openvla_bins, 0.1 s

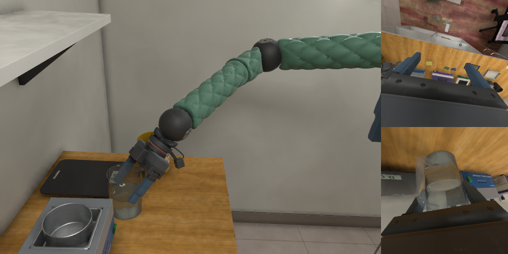R -167 158 762, -61 79 -4, 57 40 -72, 85. L 212 32 274, -5 89 46, -1 46 -89, 110. Camera 576, 5 -89 -46

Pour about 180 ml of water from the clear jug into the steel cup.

128 128 128 128 128 128 104 128 128 128 128 128 128 255
